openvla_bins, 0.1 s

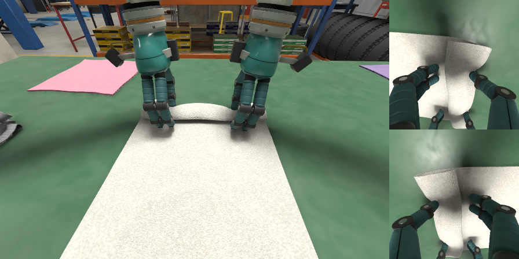R 93 -35 324, -12 77 63, -6 62 -78, 58, tips 0 -38 145, 12 37 146, -12 37 146. L -57 -41 328, 11 78 61, 8 -62 78, 57, tips 0 38 145, 12 -36 147, -12 -37 146. Base. Head 0 43. Camera 1038, 0 -73 -68

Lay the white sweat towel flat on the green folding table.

128 128 128 128 128 128 118 128 128 128 128 128 128 128 128 128 128 128 128 128 128 128 117 128 128 128 128 128 128 128 128 128 128 128 128 128 128
